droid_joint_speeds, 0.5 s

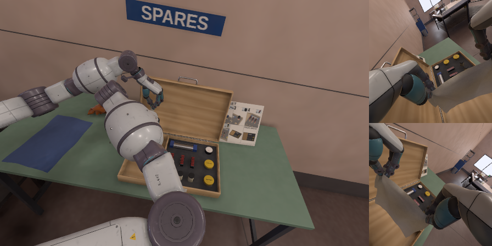R joints 124 45 -87 114 64 -109 107, 713 -196 343, 0 0 -100, 70 -71 0, 0, tips 22 48 153, 30 63 155, 7 59 153. L joints 104 12 -51 66 71 -82 -12, 891 -79 341, -2 1 -100, -54 84 1, 0, tips 17 -59 149, 31 -66 154, 5 -71 155. Torso joints 454. Base. Camera 296 -563 928, 67 31 -67, 52 -84 13

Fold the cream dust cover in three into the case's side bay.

[0.11, 0.02, -0.16, -0.08, 0.08, 0.01, 0.18, 1.00, 0.000, 0.000, 0.000, 0.000, 0.000, 0.000, 0.000, 0.000, 0.000, 0.10, -0.26, 0.00, -0.45, 0.10, 0.05, -0.40, 1.00, 0.000, 0.000, 0.000, 0.000, 0.000, 0.000, 0.000, 0.000, 0.000, 0.000, 0.000, 0.000, 0.000]
